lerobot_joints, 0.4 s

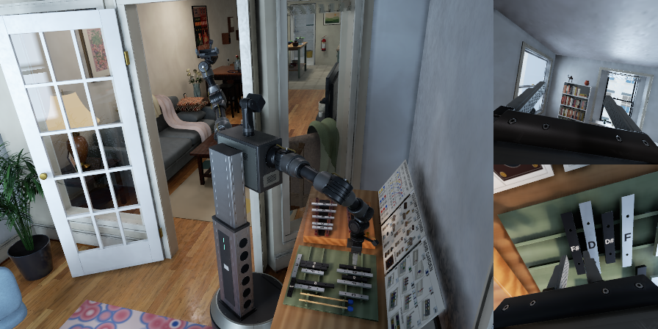R joints 80 105 -125 104 -46 -6 -37, 171 -642 74, -1 2 -100, -84 -54 0, 28. L joints 126 50 -5 54 -59 81 140, 176 490 1027, -63 -71 33, -75 66 -3, 110. Torso joints 803. Base. Camera -1086 -1409 1241, 57 71 -40, 76 -64 -6
{"right_j1.pos": 79.8, "right_j2.pos": 105.0, "right_j3.pos": -124.6, "right_j4.pos": 104.2, "right_j5.pos": -46.0, "right_j6.pos": -6.1, "right_j7.pos": -37.1, "right_grip.pos": 25, "left_j1.pos": 125.6, "left_j2.pos": 50.5, "left_j3.pos": -5.4, "left_j4.pos": 54.3, "left_j5.pos": -58.7, "left_j6.pos": 80.8, "left_j7.pos": 139.7, "left_grip.pos": 100, "t1.pos": 802.9, "forward.pos": 0.0, "left.pos": 0.0, "turn_left.pos": 0.0}

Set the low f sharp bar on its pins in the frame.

{"right_j1.pos": 79.6, "right_j2.pos": 104.1, "right_j3.pos": -126.0, "right_j4.pos": 103.5, "right_j5.pos": -44.4, "right_j6.pos": -5.9, "right_j7.pos": -37.0, "right_grip.pos": 25, "left_j1.pos": 125.6, "left_j2.pos": 50.5, "left_j3.pos": -5.4, "left_j4.pos": 54.3, "left_j5.pos": -58.6, "left_j6.pos": 80.9, "left_j7.pos": 139.6, "left_grip.pos": 100, "t1.pos": 802.9, "forward.pos": 0.1, "left.pos": -0.1, "turn_left.pos": 0.0}
